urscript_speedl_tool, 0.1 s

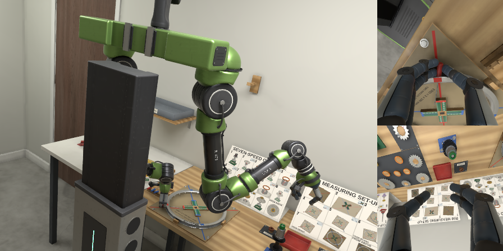R 573 590 1077, 25 93 28, -74 0 67, 38, tips 0 -28 145, 12 27 147, -12 27 147. L 6 898 1368, 3 100 1, 1 -1 100, 6, tips 0 12 145, 12 -11 146, -12 -12 147. Base. Camera 914, 5 31 95, 99 -16 0

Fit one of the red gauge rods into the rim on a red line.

speedl(in_tool([0.000, 0.000, 0.000, 0.00, 0.00, 0.00]), a=5) # right
rq_move(177) # right
set_thumb([0.000, 0.000, 0.000]) # right
set_index([0.000, 0.000, 0.000]) # right
set_middle([0.000, 0.000, 0.000]) # right
speedl(in_tool([0.000, 0.000, 0.000, -0.01, 0.00, -0.11]), a=5) # left
rq_move(255) # left
set_thumb([0.000, 0.040, 0.010]) # left
set_index([0.000, -0.030, 0.010]) # left
set_middle([0.000, -0.033, 0.007]) # left
set_base([0.000, 0.000, 0.00])
